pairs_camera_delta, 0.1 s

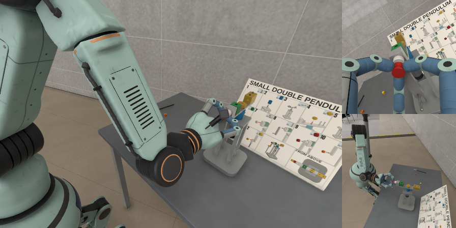R 157 4 461, 71 -37 60, 32 93 19, 16, tips 0 -17 132, 14 8 132, -13 7 132. Base. Camera 529, 4 -83 -56

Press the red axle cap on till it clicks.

position x=+0 y=+0 z=+0 grip=+9 thumb thumb_x=+0 thumb_y=-6 thumb_z=+0 index index_x=+5 index_y=+3 index_z=+0 middle middle_x=-5 middle_y=+3 middle_z=+0 | base forward=+0 left=+0 turn_left=+0.0
